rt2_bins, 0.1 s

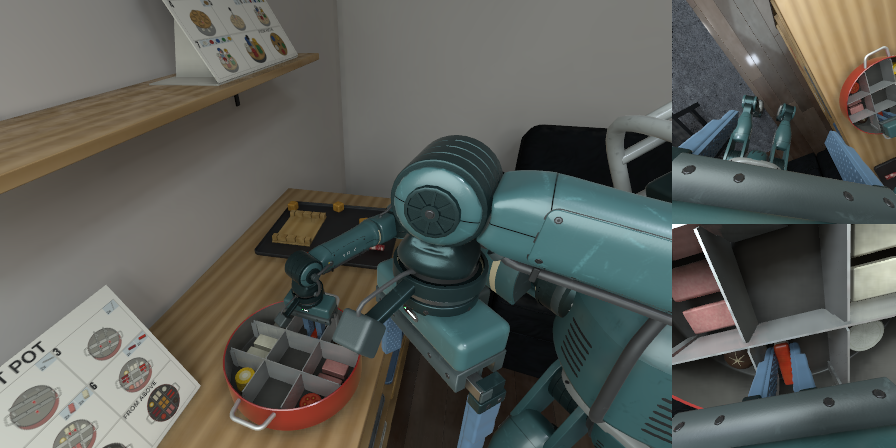R 379 -479 44, -7 -6 -100, 65 -76 0, 17. L 413 -52 402, 0 0 -100, 0 -100 0, 110. Base. Camera 574 121 725, -35 -78 -52, -90 44 -6

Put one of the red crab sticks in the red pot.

0 128 128 122 128 128 128 222 128 128 128 128 128 128 0 128 128 128
